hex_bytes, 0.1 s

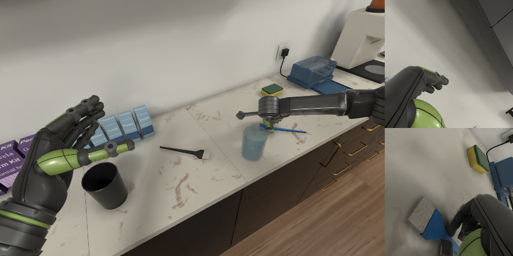R 300 560 590, 33 94 -5, 23 -3 97, 1, tips 18 33 107, 19 54 108, 7 43 71, -10 40 63, -21 40 57. L -144 177 219, 77 -6 64, 64 14 -76, 96, tips 15 12 123, 21 -106 124, 4 -106 125, -13 -107 122, -28 -104 102. Camera 559, -5 67 74, 100 7 0

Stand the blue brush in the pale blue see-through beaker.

7F48047DA800800800FFF8008008008008008008008008008008008008008008007FD7FB804800800800000800800800800800800800800800800800800800800800
